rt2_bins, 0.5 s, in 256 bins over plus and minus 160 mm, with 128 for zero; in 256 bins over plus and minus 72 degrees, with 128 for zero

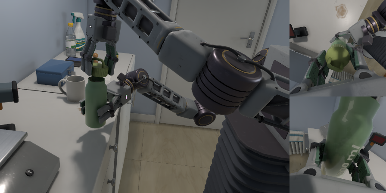R 701 49 104, 52 83 -21, 85 -53 0, 66. L 692 35 243, 10 8 -99, -78 -62 -13, 60. Camera 545 710 481, 0 -91 -42, -99 -5 10

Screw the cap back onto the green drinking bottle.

0 128 128 128 128 128 128 135 128 128 125 128 128 128 146
